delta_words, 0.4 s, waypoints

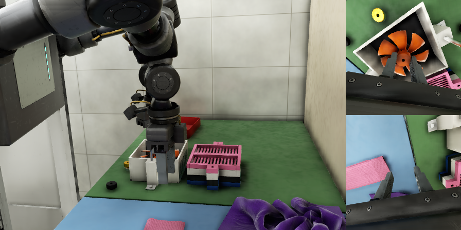R -28 327 710, 0 100 0, 26 0 97, 46. L -54 347 925, 0 100 0, 83 0 55, 29. Base. Camera 419, -1 27 96, 100 5 0

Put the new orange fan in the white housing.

R right 0 L down 4 cw 24 close 29 B500500500
